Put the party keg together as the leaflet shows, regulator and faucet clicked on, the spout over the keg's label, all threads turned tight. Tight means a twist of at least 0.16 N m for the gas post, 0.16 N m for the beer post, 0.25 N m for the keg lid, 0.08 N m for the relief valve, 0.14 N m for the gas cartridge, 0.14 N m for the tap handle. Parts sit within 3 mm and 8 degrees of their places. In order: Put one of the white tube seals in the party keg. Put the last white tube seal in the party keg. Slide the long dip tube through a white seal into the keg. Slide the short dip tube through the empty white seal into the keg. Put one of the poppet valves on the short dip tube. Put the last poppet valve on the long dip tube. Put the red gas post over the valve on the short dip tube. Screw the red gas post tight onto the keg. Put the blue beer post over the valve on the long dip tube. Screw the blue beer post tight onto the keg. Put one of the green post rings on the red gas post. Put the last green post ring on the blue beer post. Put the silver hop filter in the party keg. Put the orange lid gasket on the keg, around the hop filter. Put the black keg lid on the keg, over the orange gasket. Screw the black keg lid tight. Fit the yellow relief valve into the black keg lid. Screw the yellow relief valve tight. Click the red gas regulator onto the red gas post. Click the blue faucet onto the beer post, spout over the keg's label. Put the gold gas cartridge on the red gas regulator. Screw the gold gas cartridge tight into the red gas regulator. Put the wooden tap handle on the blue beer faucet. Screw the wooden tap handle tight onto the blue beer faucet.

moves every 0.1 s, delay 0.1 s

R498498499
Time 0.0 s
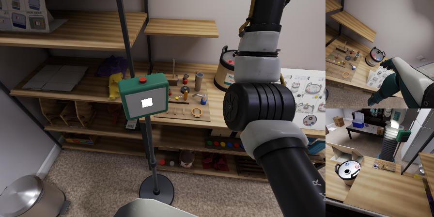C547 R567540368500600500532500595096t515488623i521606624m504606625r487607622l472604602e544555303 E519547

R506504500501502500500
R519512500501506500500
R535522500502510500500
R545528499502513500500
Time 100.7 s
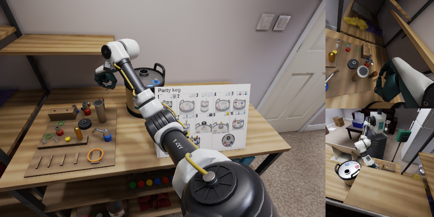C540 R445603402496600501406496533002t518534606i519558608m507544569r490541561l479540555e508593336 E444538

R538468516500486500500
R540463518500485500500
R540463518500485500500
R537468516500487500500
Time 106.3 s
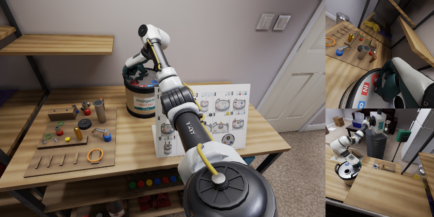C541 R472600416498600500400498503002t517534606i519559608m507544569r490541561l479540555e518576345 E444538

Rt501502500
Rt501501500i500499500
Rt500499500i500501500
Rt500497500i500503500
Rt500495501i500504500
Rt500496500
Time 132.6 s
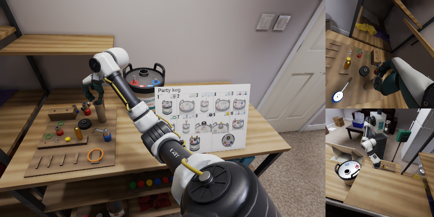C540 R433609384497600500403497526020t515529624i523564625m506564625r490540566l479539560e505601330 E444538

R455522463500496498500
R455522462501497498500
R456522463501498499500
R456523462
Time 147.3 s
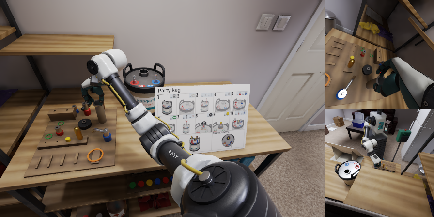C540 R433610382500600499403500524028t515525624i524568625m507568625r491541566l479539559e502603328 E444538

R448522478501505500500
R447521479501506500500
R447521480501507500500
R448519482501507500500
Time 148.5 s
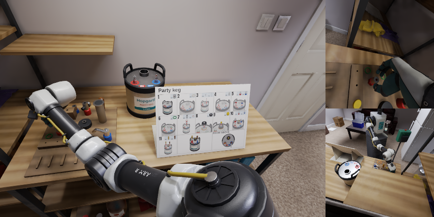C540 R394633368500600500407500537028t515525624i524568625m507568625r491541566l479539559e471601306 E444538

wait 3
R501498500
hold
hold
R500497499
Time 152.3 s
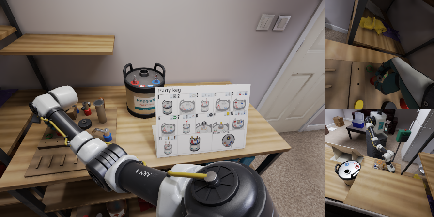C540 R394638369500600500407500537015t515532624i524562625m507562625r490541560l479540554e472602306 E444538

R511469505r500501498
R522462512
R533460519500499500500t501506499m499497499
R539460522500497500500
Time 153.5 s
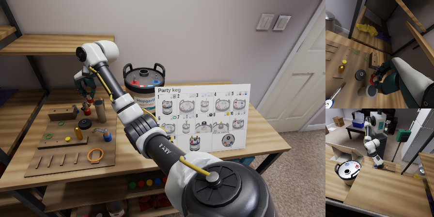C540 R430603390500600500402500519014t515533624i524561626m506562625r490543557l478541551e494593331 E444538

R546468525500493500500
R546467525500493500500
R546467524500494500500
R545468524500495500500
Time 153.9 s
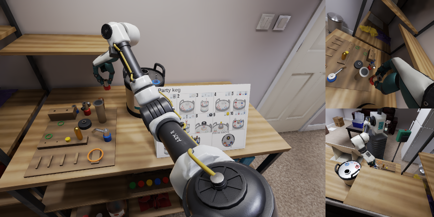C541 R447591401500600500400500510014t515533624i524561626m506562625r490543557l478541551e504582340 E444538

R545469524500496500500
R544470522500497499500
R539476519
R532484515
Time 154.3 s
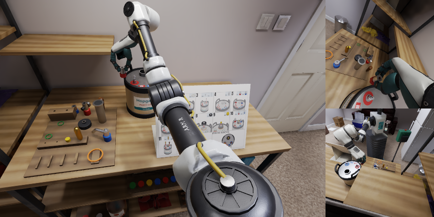C541 R464580411500600500400500504014t515533624i524561626m506562625r490543557l478541551e508568345 E444538

R521496509
R511506504
R503510499
R500507498
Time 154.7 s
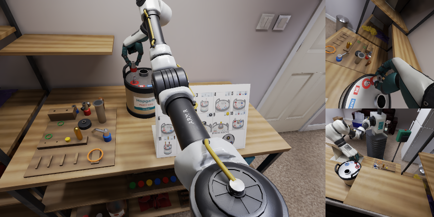C541 R473578416500600500400500503014t515533624i524561626m506562625r490543557l478541551e509561346 E444538

hold
hold
hold
hold
hold
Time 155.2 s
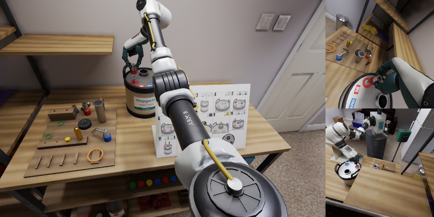C541 R473580416501600500400501503014t515533624i524561626m506562625r490543557l478541551e510562346 E444538

R500498496
R500498495
hold
Rt500507498m500496498r500500499
hold
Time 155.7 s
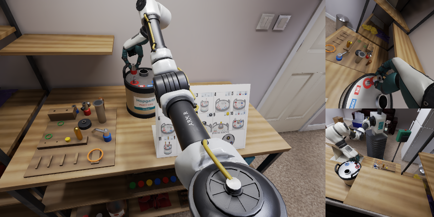C541 R473580415501600500400501503014t515533624i524561626m506562625r490543557l478541551e511563346 E444538

hold
hold
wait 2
R501499498500500501500
R501501498500500502500
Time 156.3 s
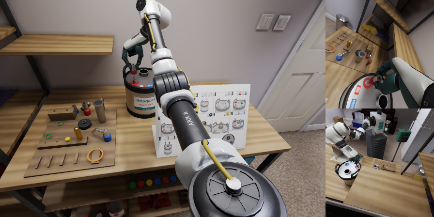C541 R473580415501600500400501503014t515532624i524561626m507561625r490543556l478541551e511563346 E444538

R502503498500500503500
R502503498499500503500
R501502498
R500503497
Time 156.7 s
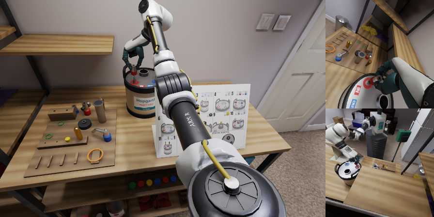C541 R473581416498600500400498503014t515532624i524561626m507561625r490543556l478541551e513565346 E444538

R500504497
R501504497
R501503497
R501503497
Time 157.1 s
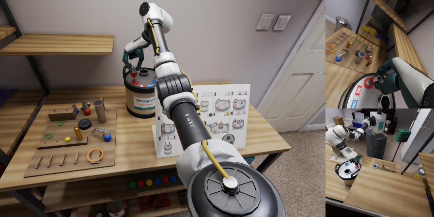C541 R473583416497600499400497503014t515532624i524561626m507561625r490543556l478541551e513566346 E444538

R500504498
R500504498
R500503497
R501503497
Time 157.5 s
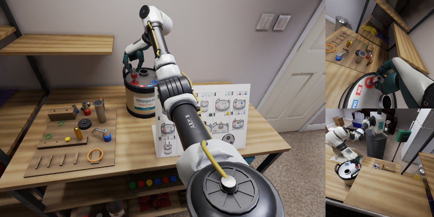C541 R473586416497600499400497503014t515532624i524561626m507561625r490543556l478541551e514567346 E444538

R501503497
R501504498
R501503498
R501503498
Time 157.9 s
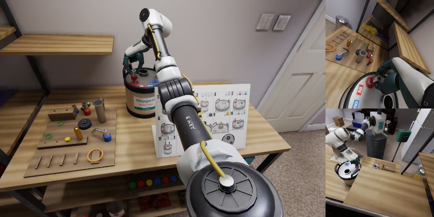C541 R473588416497600499400497503014t515532624i524561626m507561625r490543556l478541551e515569346 E444538

R500503497
R500504497
R500504497
R501503497
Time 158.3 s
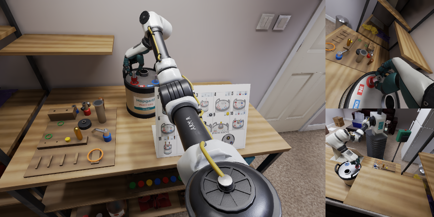C541 R473590416497600499400497503014t515532624i524561626m507561625r490543556l478541551e516570346 E444538

R501502497
hold
hold
R500498498
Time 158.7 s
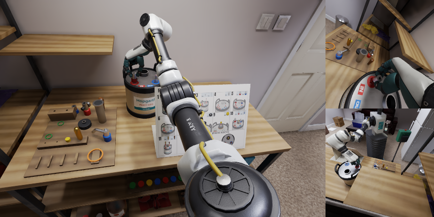C540 R473591416497600499400497503014t514532624i524561626m507561625r490543556l478541551e516571346 E444538

hold
hold
hold
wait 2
R501498498500515500500t502509498i499495498
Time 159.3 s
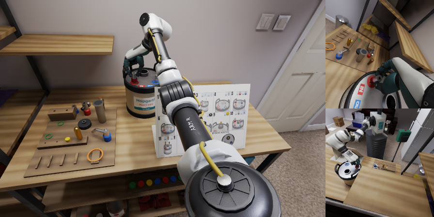C540 R473591416497600499400497503014t514532624i524561626m507561625r490543556l478541551e516571346 E444538

R501499498499529500500
R501499497499539500500
R501498497499543500500
R500498497499549499500
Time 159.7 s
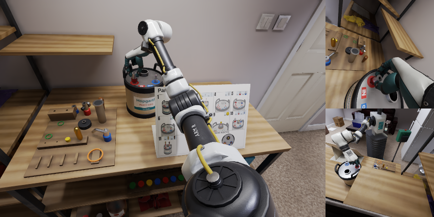C540 R473591416497600499408498539013t514533624i524561625m507562625r490543556l478541551e524579344 E444538

R499498497499553499500
R499499498498557499500
R499499498498558500500
R500499498498560499500
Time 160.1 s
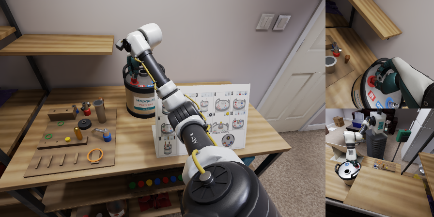C540 R473591415497600499455500589013t514533624i524561625m507562625r490543556l478541551e525588341 E444538

R500499498498562499500
R500499498498562498500
R499498498498561498500
R499498498498555498500
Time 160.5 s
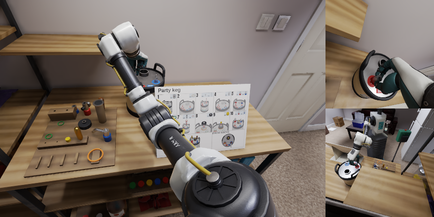C540 R473591416496600499533502594013t515533624i524561625m507561624r490543556l478541551e503590336 E444538

R500498498498549498500
R500498497499530499500t501505499i499497499m500498499
R500498497500498499500t500501500i500499500m500499500
R501499497501471500500t500498500i500502500m500502500
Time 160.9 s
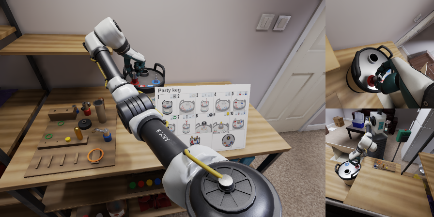C541 R473591415497600499574503567014t515532624i524561625m507562625r490543556l478541551e488579335 E444538

R502499498501453501500t500496500i500503500m500503500
R501499498501445501500
R501497499502440501500
R500497498502439501500t500498500i500501500r500499502l500499501
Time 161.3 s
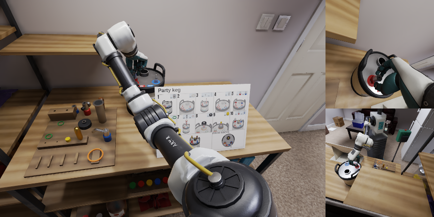C540 R473591415498600498526502596021t514529624i524564625m507565625r490543556l478541551e499588336 E444538

R500497498502438501500r500499504l500499503
R500497498502439502500i500501500
R501497499502441502500r500499506l501499505
R501497499501444502500
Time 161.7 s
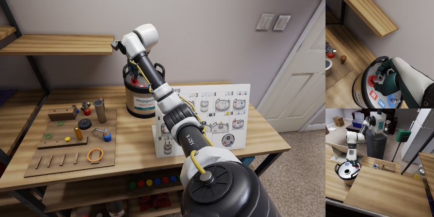C540 R473591415498600499448500586022t514528624i524565625m507565625r490542560l478540554e522589340 E444538

R500497499501447502500r500499505l500500503
R500497500501452502500r500500502l500500502
R501497500501457502500r500500502l500500502
R501497499501461501500t501504500i500496500m500497501l501499502
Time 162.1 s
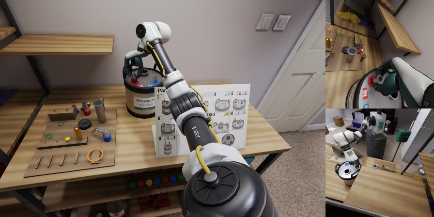C541 R473591416498600499404498528023t514528624i524565625m507565625r490541565l478540558e523578345 E444538

R500497497502472500500t501505500i500495500m500496501
R499497497502486498500t500505500i500495500m500496500
R500497497502497497500t500501500i499499500m500499500
Rt500505498i499498499m499498498l500500499
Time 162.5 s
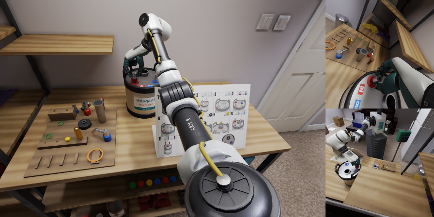C541 R473591416499600500400499503016t515531625i524561626m507562626r490541566l479539559e516571346 E444538

Rt501509497i499497498m499496498r500500497l500500498
Rt501510497i499496499l501500497
Rm500496499
Rt500506499i500497500m500497500r500500497l501501497
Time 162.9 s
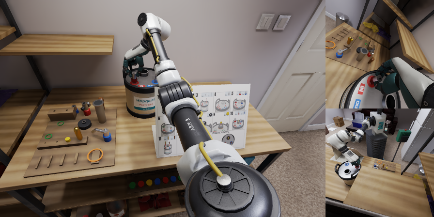C541 R473591415500600500400500503014t515532624i524561625m506562625r491541563l479539557e515571346 E444538

R500498498500501500500i500497499m500497499
R501498499500512500500r499500497l500500498
R501499498500526500500r499500497l500500498
R501498497500536500500
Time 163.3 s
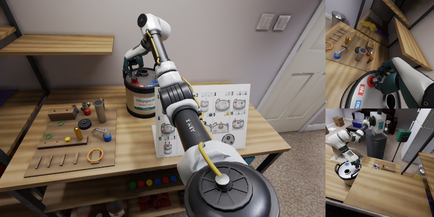C541 R473591416500600500401500513014t515532624i524561625m506561625r490541560l479539554e516572346 E444538

R500498497500542500500
R500498498500548500500t502507498i499496499r500501498l500501499
R499498498500554500500l500501499
R499498498500557500500t502508498m500496499l500501499
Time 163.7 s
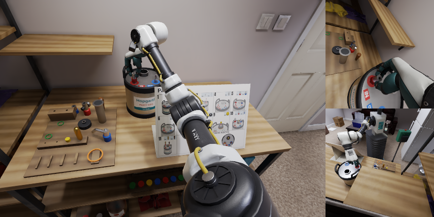C541 R473591415500600500424500564014t514533624i524561625m506562625r490541558l479540553e526583343 E444538

R499498498500560500500r500501499l500501499
R500499498500560500500t502509497i499494498m500495498r500501499l500501499
R500499498500561500500
R500498498500561500500
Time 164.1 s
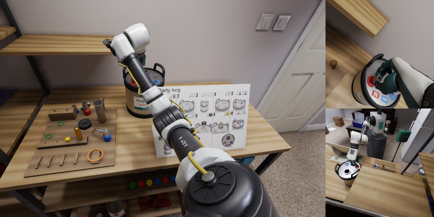C540 R473591416499600500491500600013t514532624i524561625m506561625r490542557l478541551e514591338 E444538

R499498498500561499500i499495499m500496499r500501499
R499498498499556499500
R500498498499551499500
R500498497499534499500t502506499i499497499m500498499
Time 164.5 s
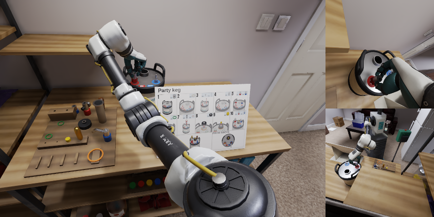C540 R473591416499600500563500578013t514532624i524560625m506561625r490543556l478542551e492585335 E444538

R500498497500503499500t501501500i500500499m500499500
R500498497500473500500t500498500i500502500m500501500
R501498498500454500500t500496500i500503500m500503500
R501498498500445500500
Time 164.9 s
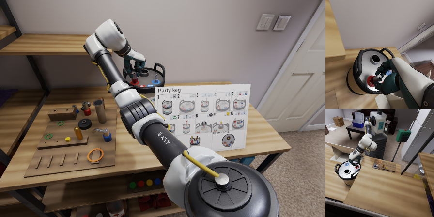C540 R473591415500600500561500579016t514531624i524563625m506562625r490543556l478542551e489582334 E444538

R501498499500439500500
R501497498500438500500i500502500r500499502l500499502
R501497498500439500500t501500500m500501500r500500504l500499503
R500497498500439501500r500499504
